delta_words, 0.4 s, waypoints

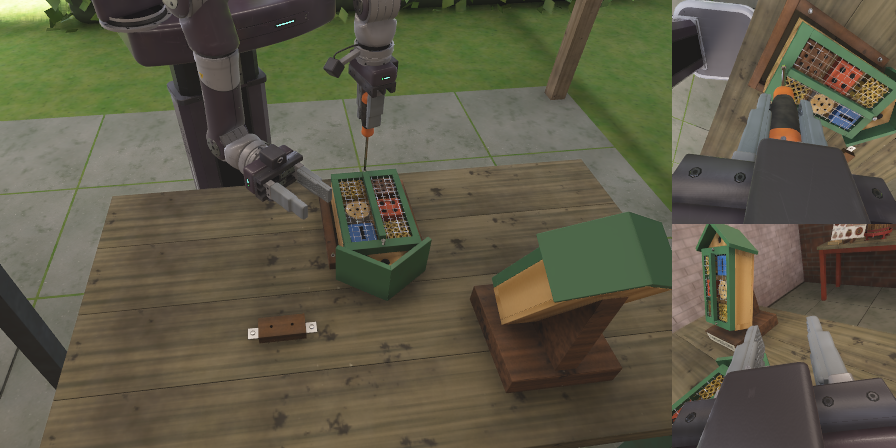R -36 544 586, 72 5 -69, -69 0 -72, 46. L 66 534 818, -1 100 1, 43 1 -90, 27. Base. Camera 763, 0 71 70, 100 0 0

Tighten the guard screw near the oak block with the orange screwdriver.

R right 0 L left 2 down 2 near 1 tipnear 1 cw 51 close 10
